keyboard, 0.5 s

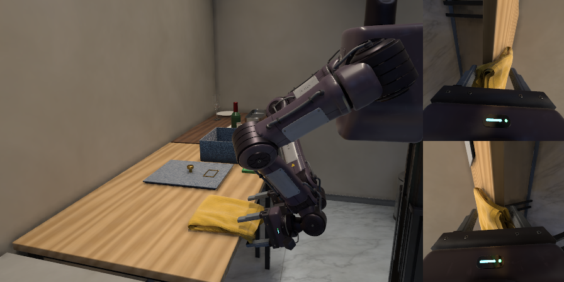R 133 545 1021, -91 31 29, 29 95 -9, 75. L 86 545 878, -90 31 31, -29 -95 10, 75. Base. Camera 1333, -1 27 96, 100 4 0

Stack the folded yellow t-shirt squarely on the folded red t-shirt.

R> d9 r3 s3 x9 L> d8 r3 s3 x13
